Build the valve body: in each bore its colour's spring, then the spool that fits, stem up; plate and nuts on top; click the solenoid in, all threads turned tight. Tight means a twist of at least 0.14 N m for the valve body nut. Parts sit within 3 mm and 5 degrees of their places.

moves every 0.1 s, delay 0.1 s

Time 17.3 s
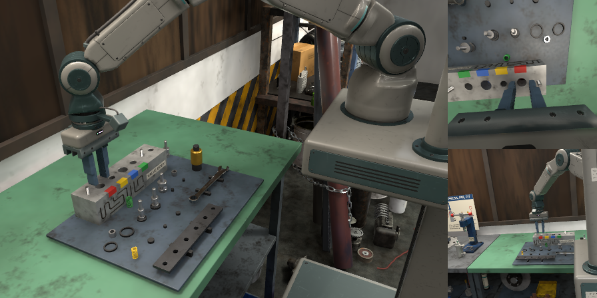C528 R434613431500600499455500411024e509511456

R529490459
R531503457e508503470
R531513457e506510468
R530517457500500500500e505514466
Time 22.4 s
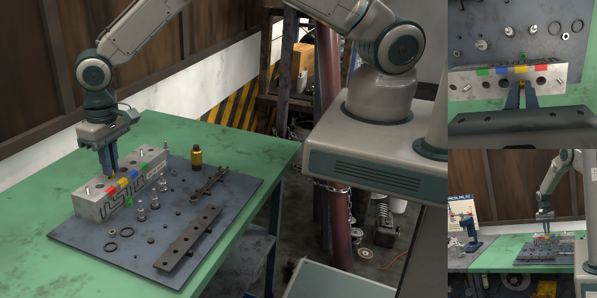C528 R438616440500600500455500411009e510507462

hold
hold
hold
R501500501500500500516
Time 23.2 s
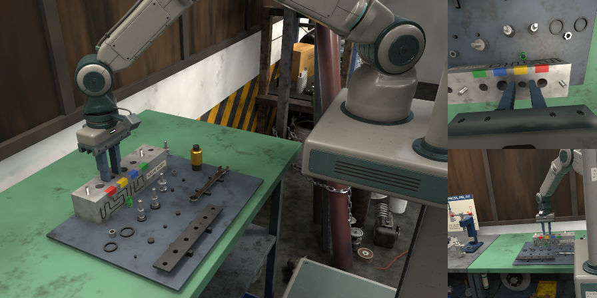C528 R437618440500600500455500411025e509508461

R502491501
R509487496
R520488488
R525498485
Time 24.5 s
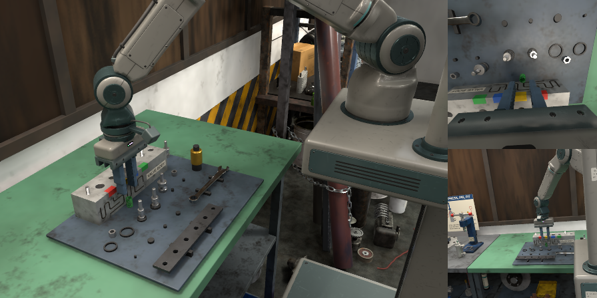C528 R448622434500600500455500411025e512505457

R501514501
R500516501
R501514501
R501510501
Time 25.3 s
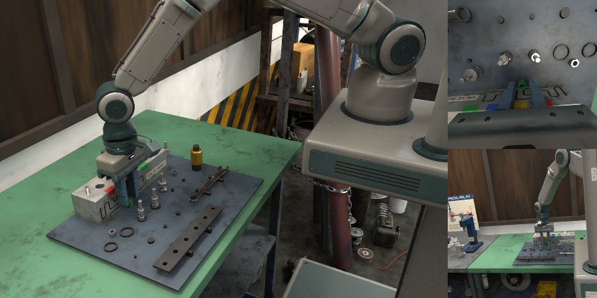C528 R447629434500600500455500411025e509510456

R501500501499500500475
hold
hold
hold
R501496501
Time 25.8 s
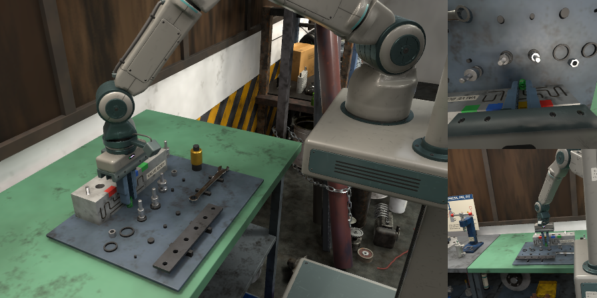C528 R447629434500600499455500411012e509509457

R501488501
R500475503
R500461505
R500453511
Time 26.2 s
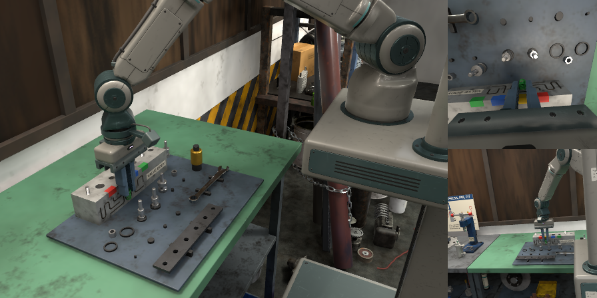C528 R447622434500600500455500411012e511506457

R500452517
R499461528
R499476539
R499496544
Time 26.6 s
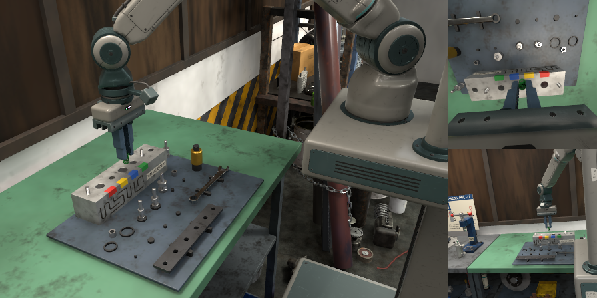C528 R447604443500600499455500410012e518495463

R499517540
R499527528
R500525515
R501516506
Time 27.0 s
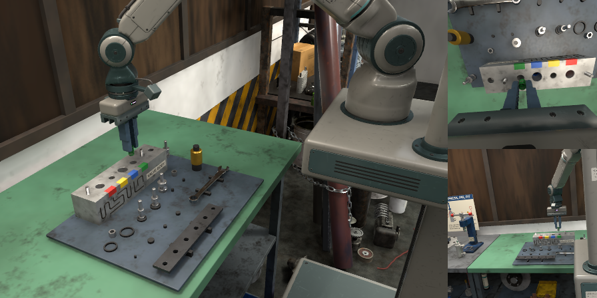C528 R446610457501600499455500411012e516496471

hold
hold
hold
R501503500
R501506500
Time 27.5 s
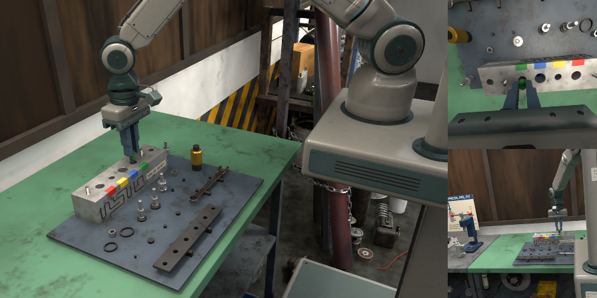C528 R446613458500600500455500411012e514498471

R501508501
R501508501
R501510501
R501511501
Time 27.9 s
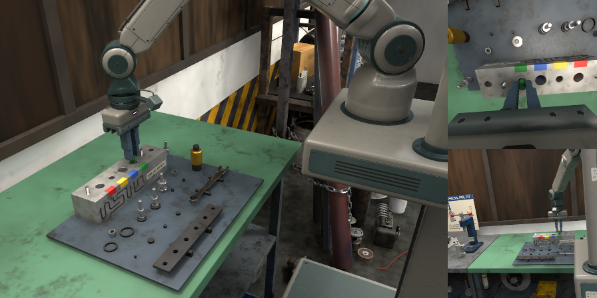C528 R446616457500600500455500411012e513500471

R501508501
hold
hold
R501500501500500500510
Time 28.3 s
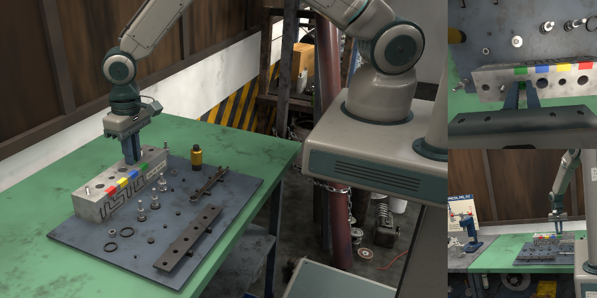C528 R446618457500600500455500411012e512501471

R501501501500500500509
hold
hold
R501499501
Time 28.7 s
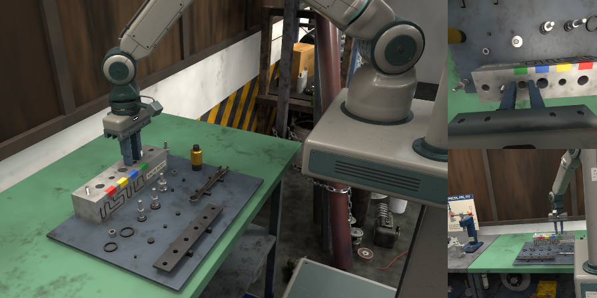C528 R446618457501600500455500411021e512501471

R501492501
R504485500
R517482494
R531484487
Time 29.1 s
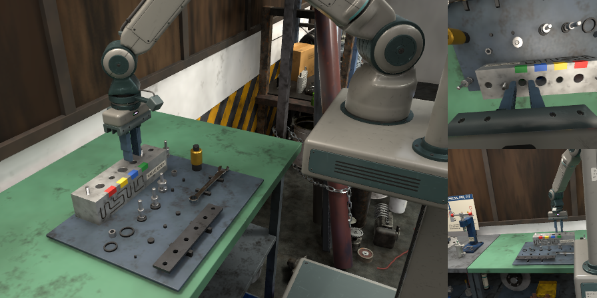C528 R447614457500600500455500411021e514499471

R538494484
R538505485
R527512490
R515512494
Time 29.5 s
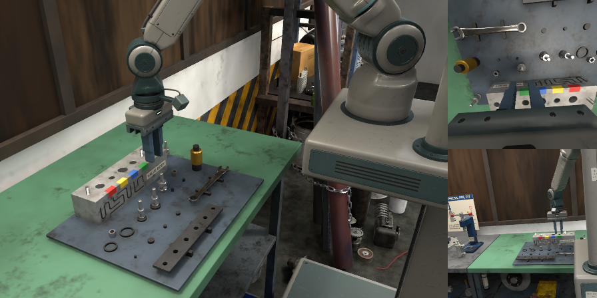C528 R462613450500600500455500411021e521489467

R506508499
hold
R501501501
hold
R501502501
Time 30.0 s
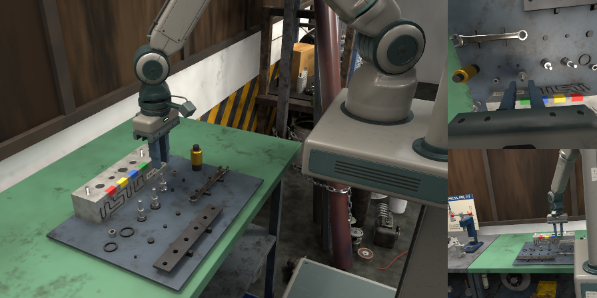C528 R464615450500600500455500411021e521490466

R501505501
R501510501
R501516501
R501521501
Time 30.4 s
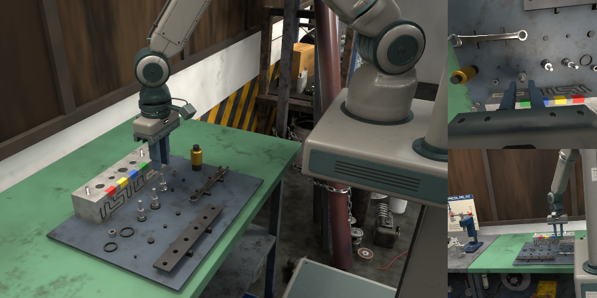C528 R464617449501600500455500411021e520491466

R501518501
R501512501
R500505501
hold
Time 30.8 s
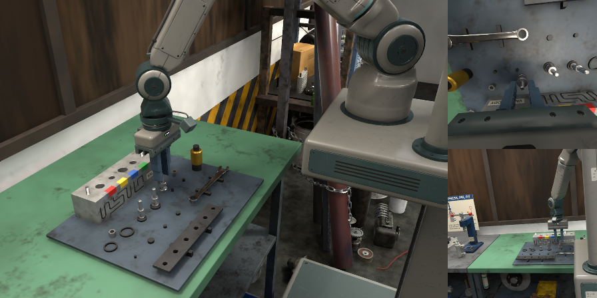C528 R464624449501600500455500411021e517495465

R501501502
hold
hold
hold
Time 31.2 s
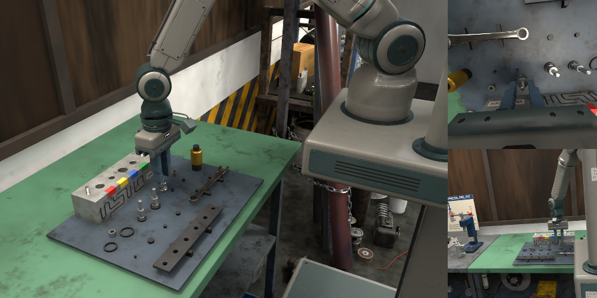C528 R464625450501600500455500411021e517495465

R501500501500500500478
hold
hold
hold
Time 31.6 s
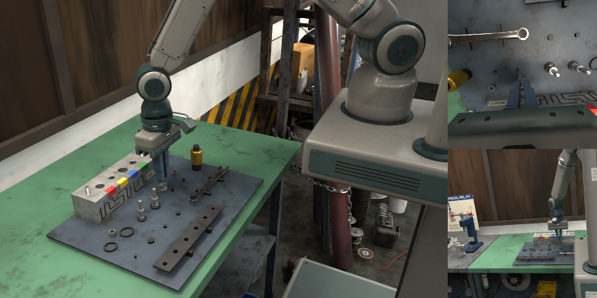C528 R464624450501600500455500411007e517495465

R500497501
R500489501
R497477501
R493465501
R484462500
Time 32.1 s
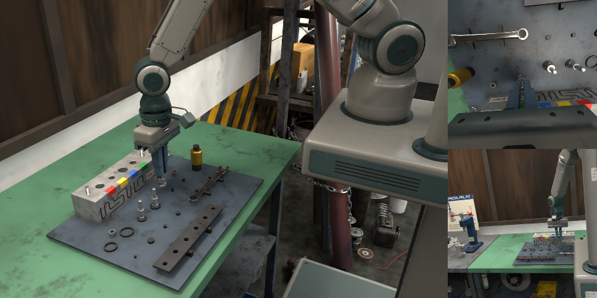C528 R464620450500600500455500410007e519492466

R472466500e498504497
R463477500
R460491500
R467503500
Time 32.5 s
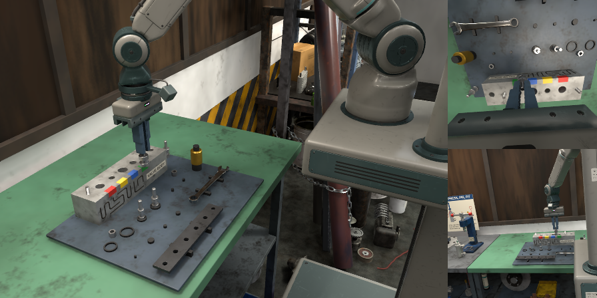C528 R453606449501600500455500411007e520491467

R479509500
R491509501
R498505501
hold
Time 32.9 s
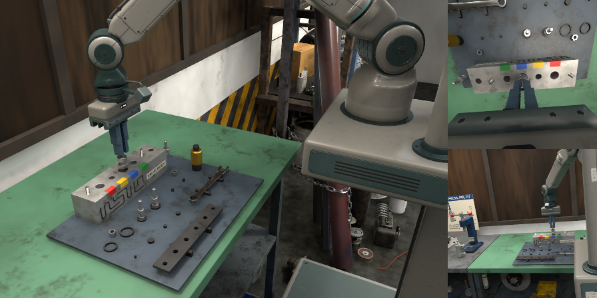C528 R442608449501600500455500411007e514498467

hold
R500502502
R499505502
R499506502
R500506502
